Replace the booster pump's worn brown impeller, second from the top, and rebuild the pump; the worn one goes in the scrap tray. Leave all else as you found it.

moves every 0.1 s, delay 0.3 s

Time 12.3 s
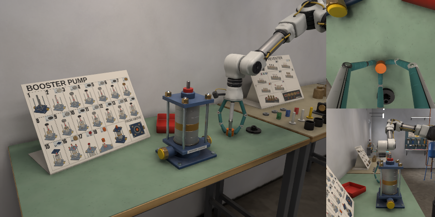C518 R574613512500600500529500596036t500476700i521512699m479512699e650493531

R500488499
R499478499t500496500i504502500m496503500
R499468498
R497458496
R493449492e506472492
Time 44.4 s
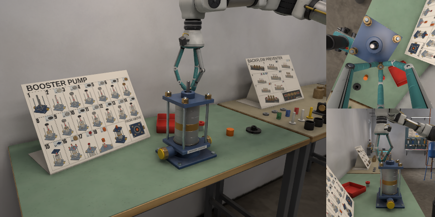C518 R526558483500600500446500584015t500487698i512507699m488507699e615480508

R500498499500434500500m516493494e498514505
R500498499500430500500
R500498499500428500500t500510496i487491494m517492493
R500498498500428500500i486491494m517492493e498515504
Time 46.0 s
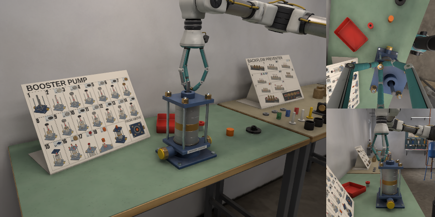C518 R526558483500600500540500408014t500487698i511506698m488507699e613497513

R500497498500443500500i480490491e499504500
R500498498500465500500
hold
R500499499500496500500t500511496i482492493m516490493
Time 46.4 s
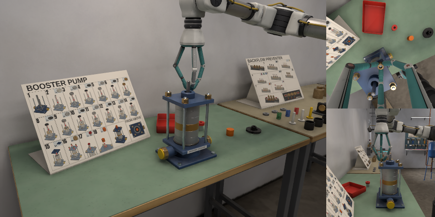C518 R526557483500600500594500466014t500487698i512505698m489508698e612499513

Rt500509497i485494495m512492495
hold
R500498498
R500491498
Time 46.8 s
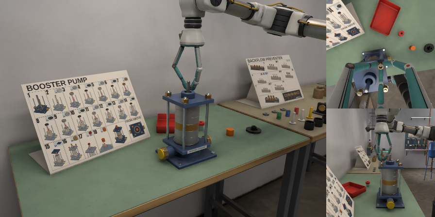C518 R526557483500600500599500487014t500487698i512506698m489507698e612499513

R500484499500501500500
R501478502500507500500
R503477508500514500500
R505484518501523500500
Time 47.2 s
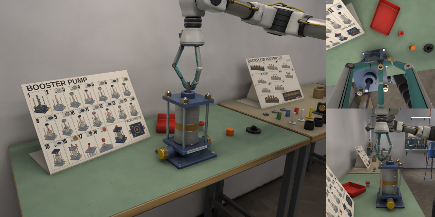C518 R526556483500600500599500487014t500487698i512506699m489507698e612499513

R508493527501530500500
R511506538500534500500
R513514546500535500500e522507518
R515524553500535500500e525511520
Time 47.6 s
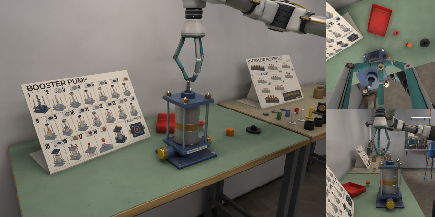C518 R527550487500600500595500469014t500487698i512506699m489507698e613496513

R515529557500535500500e524513519
R516535558501536500500
R516539557501536500500
R516543554501535500500
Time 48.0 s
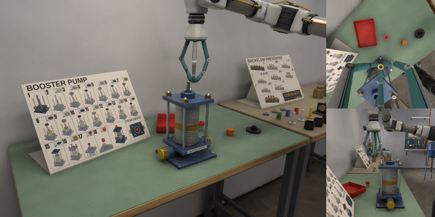C518 R532555503500600500575500434014t500487698i512506699m489507699e620497519

R515545552500535500500
R513548549500535500500
R513551547500536500500e512525508
R511554542501535500500e509526506
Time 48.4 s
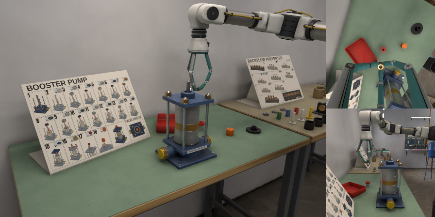C518 R537569522500600500542500409014t500487698i512506699m489507698e628504525

R511556538501535500500e507527504
R509558530501535500500e503530502
R507557524501535500500e501530499
R505552514501531500500t500508498i485494494m513491495e499528498
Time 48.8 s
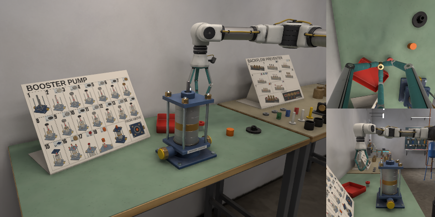C518 R542586538500600499501499400014t500487698i512506699m489507698e633512528

R502544507501525500500
R501532502501516500500
R500522500
R500512498
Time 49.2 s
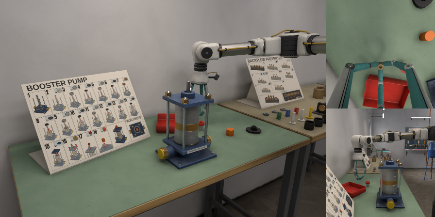C518 R544606546500600500463500407014t500486698i512506699m488507699e634522528

Rt500510497m515493494
R500500498
Ri485492494m516492493
hold
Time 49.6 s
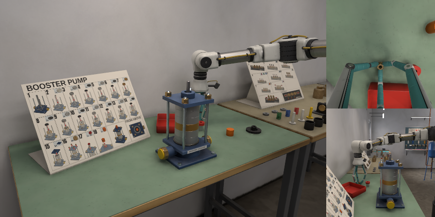C518 R544614547500600500454500411014t500486698i511507698m488506699e633527527

hold
Rt500505498i492496497m508496497
Rt500501500i500501500m500500501
Rt500499500i501501500m499500500
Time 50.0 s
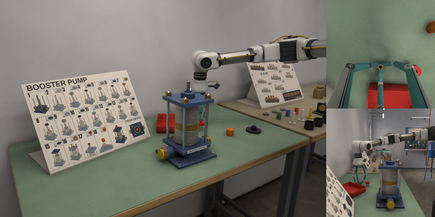C518 R544614547500600500454500411014t500487698i511506698m488507699e633528527

Rt500498500i501501500m499501500
Rt500498500i501501500m498501500
Rt500497500i502501500m498501500
Ri503501500m497501500
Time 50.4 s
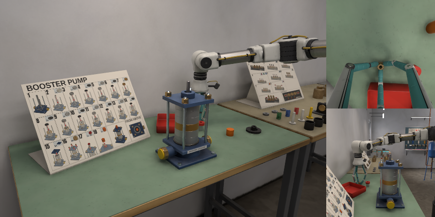C518 R544614547500600500454500411018t500485699i513508699m486508699e633527527

Rt500497500i504502500m497502500
Rt500497500
Rt500497501i502501501
R500495499i501501501m499501500
R500487499
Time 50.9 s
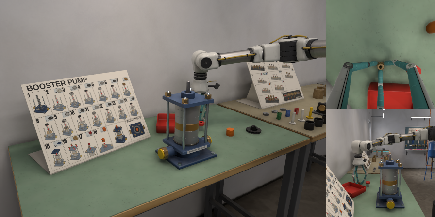C518 R544614547500600500454500411026t500481699i516510699m483509699e633528527

R500476498500503500500i501500500
R500465497500508500500
R498454493500516500500t500501500i500499500m501500500e501478502
R497444487500522500500e500472501
R495438478500527500500i499500500e498469500
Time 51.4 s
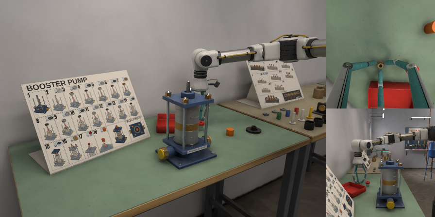C518 R544611547500600500453500412030t500479700i518511700m482511699e634526528

R493436471500528500500e495469498
R492438464500529500500e494471497
R490441458499529500500e491471495
R489444453499529500500
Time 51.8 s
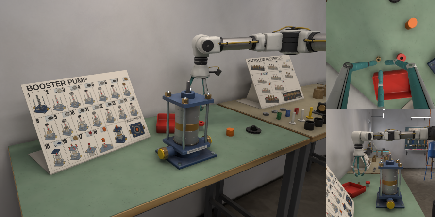C518 R543594544500600500435500424028t500480699i518510699m482511699e634517528

R487447449499529500500
R487451446500529499500
R486454444500530499500
R486458442500530499500
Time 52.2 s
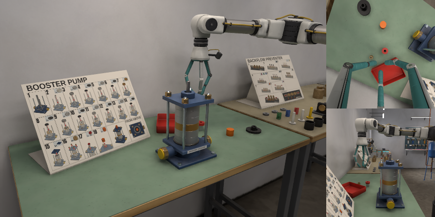C518 R540574531499600500413500450028t500480699i518510699m482511699e632507527

R485460440500530500500
R485464438499529500500
R485467436499529500500e477471476
R484470434499529500500e475472473
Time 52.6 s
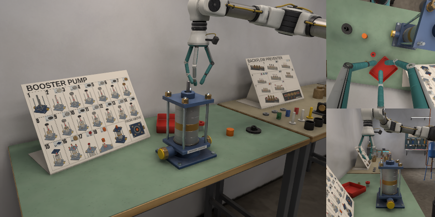C518 R535558513500600500402500483028t500480699i518510699m482511699e626498522

R484474433500529500500
R483479431500530500500
R483485431500530500500
R483492431500530500500
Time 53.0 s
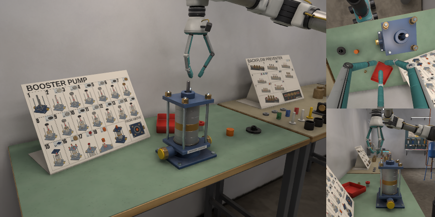C518 R530546492500600500401500516028t500480699i518510699m482511699e618489514

R484501432500529500500e473489465
R485512440500529500500e477494469
R488524452499529500500e480500476
R492533467499527501500
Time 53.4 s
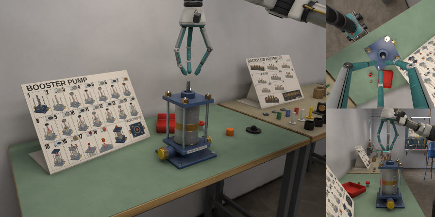C518 R524541469500600500413500549028t500480699i518510699m482511699e608482503

R496538481500524501500
R499536490500517501500
R500529496500510500500
R501519498t500505500i496497500m504498500
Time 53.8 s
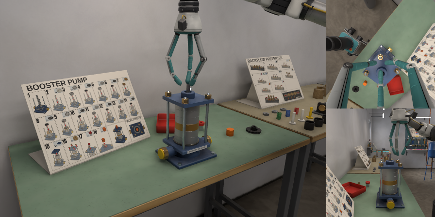C518 R519547452500600500434500575028t500480699i518510699m482511699e601481494

R501510499
Rt500505500i496497500m504497500
Rt500504500i496498500m504497500
Rt500503499i496498499m503498499
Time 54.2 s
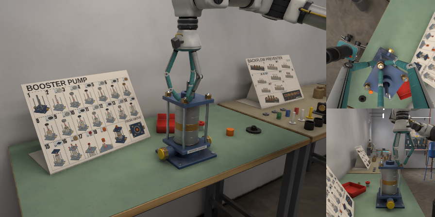C518 R519558449500600500446500584027t500481699i517510699m483510699e599485494

R500499499t500507497i490495496m509494496
Rt500512495i485491493m515491493
Rt500511496i485492494m515491494
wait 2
R500499499500484500500
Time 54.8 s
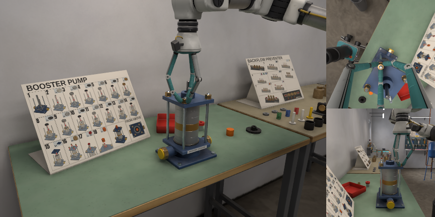C518 R519559449500600500446500584014t500487698i512506699m488507699e599486495

R500498499500467500500
R500498499500448500500e498512503
R500498499500437500500
R500498499500430500500e498514503
R500499499500427500500t500511496i486490494m517493494
